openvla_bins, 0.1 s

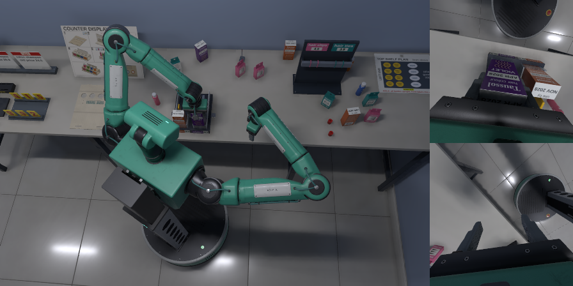R 189 -53 1559, 6 41 91, -56 77 -31, 76. L -84 -136 1686, 7 41 91, -99 -5 9, 57. Base. Camera 1658, -6 -40 -91

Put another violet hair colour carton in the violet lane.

128 128 128 128 128 128 177 128 124 130 128 128 128 126 128 128 128
